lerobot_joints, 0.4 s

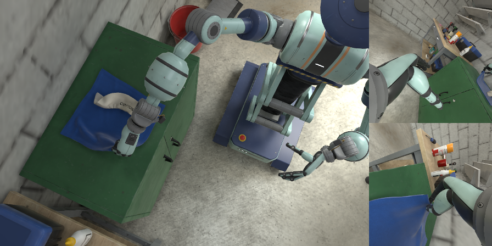R joints -41 146 3 69 115 -18 -11, 700 -564 997, 21 -60 -77, 96 29 4, 0, tips 14 38 123, 16 54 124, 6 45 62, -10 43 56. L joints 25 23 -20 134 43 -75 89, 479 27 926, 7 -93 -36, -97 -14 19, 96, tips 15 12 123, 21 -106 124, 4 -106 125, -13 -107 122. Torso joints 263. Camera 784 -255 2058, -24 -11 -96, -40 91 -1
{"right_j1.pos": -41.0, "right_j2.pos": 145.6, "right_j3.pos": 3.4, "right_j4.pos": 68.9, "right_j5.pos": 115.2, "right_j6.pos": -18.1, "right_j7.pos": -11.0, "right_grip.pos": 0, "right_thumb_x.pos": 13.9, "right_thumb_y.pos": 37.5, "right_thumb_z.pos": 123.3, "right_index_x.pos": 16.4, "right_index_y.pos": 54.2, "right_index_z.pos": 124.2, "right_middle_x.pos": 6.4, "right_middle_y.pos": 44.8, "right_middle_z.pos": 62.5, "right_ring_x.pos": -10.2, "right_ring_y.pos": 42.8, "right_ring_z.pos": 55.6, "left_j1.pos": 24.6, "left_j2.pos": 22.7, "left_j3.pos": -19.8, "left_j4.pos": 134.4, "left_j5.pos": 42.8, "left_j6.pos": -74.7, "left_j7.pos": 89.4, "left_grip.pos": 100, "left_thumb_x.pos": 15.0, "left_thumb_y.pos": 12.0, "left_thumb_z.pos": 123.1, "left_index_x.pos": 21.1, "left_index_y.pos": -105.6, "left_index_z.pos": 124.2, "left_middle_x.pos": 4.0, "left_middle_y.pos": -106.2, "left_middle_z.pos": 125.3, "left_ring_x.pos": -12.6, "left_ring_y.pos": -106.9, "left_ring_z.pos": 121.5, "t1.pos": 263.4}

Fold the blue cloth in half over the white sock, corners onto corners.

{"right_j1.pos": -32.4, "right_j2.pos": 145.8, "right_j3.pos": 6.5, "right_j4.pos": 77.7, "right_j5.pos": 90.5, "right_j6.pos": -36.8, "right_j7.pos": 21.7, "right_grip.pos": 0, "right_thumb_x.pos": 16.3, "right_thumb_y.pos": 46.7, "right_thumb_z.pos": 120.2, "right_index_x.pos": 17.3, "right_index_y.pos": 47.3, "right_index_z.pos": 121.8, "right_middle_x.pos": 6.3, "right_middle_y.pos": 44.9, "right_middle_z.pos": 62.5, "right_ring_x.pos": -10.2, "right_ring_y.pos": 42.0, "right_ring_z.pos": 56.2, "left_j1.pos": 24.7, "left_j2.pos": 22.7, "left_j3.pos": -19.8, "left_j4.pos": 134.4, "left_j5.pos": 42.8, "left_j6.pos": -74.8, "left_j7.pos": 89.5, "left_grip.pos": 100, "left_thumb_x.pos": 15.0, "left_thumb_y.pos": 11.9, "left_thumb_z.pos": 123.1, "left_index_x.pos": 21.1, "left_index_y.pos": -105.6, "left_index_z.pos": 124.2, "left_middle_x.pos": 4.0, "left_middle_y.pos": -106.2, "left_middle_z.pos": 125.3, "left_ring_x.pos": -12.6, "left_ring_y.pos": -106.9, "left_ring_z.pos": 121.5, "t1.pos": 263.2}
